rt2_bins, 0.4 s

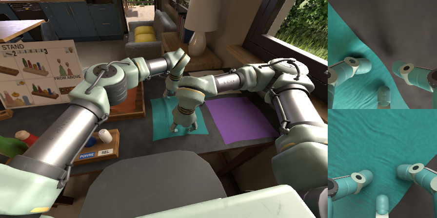R 381 -141 17, 14 -1 -99, -99 7 -14, 36, tips 0 -22 147, 28 12 147, -22 13 147. L 595 -152 18, 24 -2 -97, 97 -7 24, 34, tips 0 23 147, 23 -11 147, -24 -11 147. Base. Head -10 48. Camera 102 -15 472, 66 -12 -75, -17 -98 0

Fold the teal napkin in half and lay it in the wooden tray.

0 128 128 128 128 128 128 221 128 131 126 122 123 126 131 126 126 128 128 128 128 128 128 229 128 124 126 122 131 126 134 131 126 128 128 128 128 128
